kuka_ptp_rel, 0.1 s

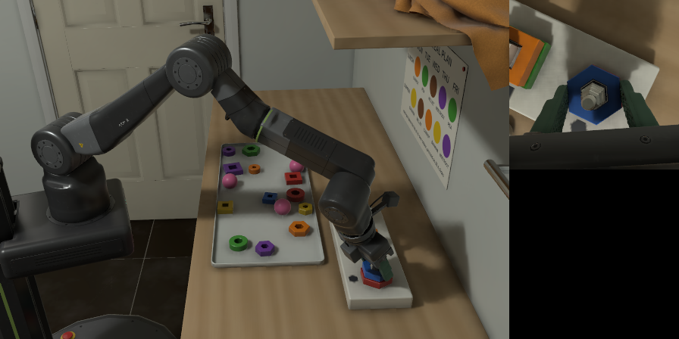R joints 39 65 47 26 54 -66, 644 -451 866, 44 10 -89, 23 -97 0, 54. Torso joints 463. Base. Camera 154 -1232 1619, 25 83 -50, 95 -30 -3

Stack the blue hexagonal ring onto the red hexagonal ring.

GRIP(69.9)
